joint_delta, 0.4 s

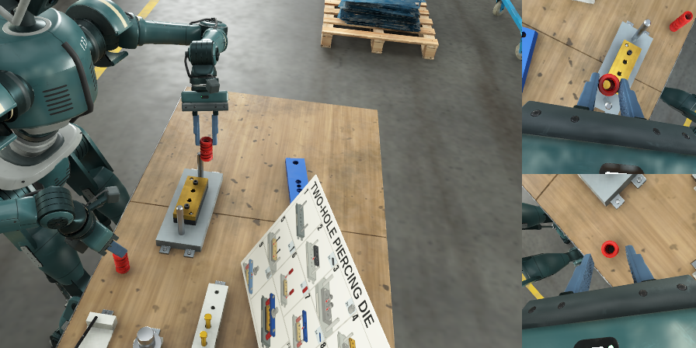R joints 71 81 -80 127 -82 62 -32, 361 -242 101, 12 44 -89, 96 -28 -1, 50. L joints 73 46 -64 121 -98 77 9, 430 78 187, 24 -45 -86, -89 -47 -1, 31. Torso joints 377. Base. Camera 876 -784 925, -24 71 -66, 93 37 6

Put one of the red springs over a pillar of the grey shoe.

R500500500501499500501500 L466587522571540482447471
